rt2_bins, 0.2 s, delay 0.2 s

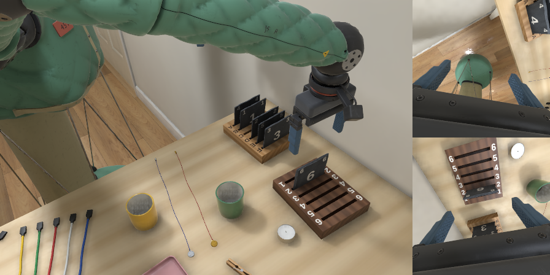R 828 -364 178, -3 4 -100, -81 -58 0, 110. L 542 22 239, 0 0 -100, 0 -100 0, 110. Camera 708 -929 684, -15 73 -66, 99 12 -10

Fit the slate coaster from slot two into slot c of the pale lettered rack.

0 128 128 117 128 128 128 0 128 128 117 128 128 128 0
